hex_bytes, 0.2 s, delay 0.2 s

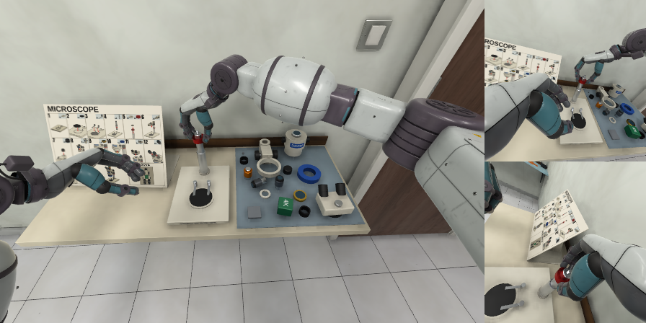R -149 417 582, -4 100 0, -88 -3 47, 33, tips 21 31 153, 33 86 155, 9 84 154. L -275 392 349, 70 70 14, 20 0 -98, 32, tips 21 -32 153, 33 -84 155, 9 -84 154. Base. Head -3 43. Camera 1352, 0 68 73, 100 0 0

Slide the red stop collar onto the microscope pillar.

7FB7FE8C8800800800D77800800800800800800800800800800800800800800800BAF800800800800800800800800800800800800800800
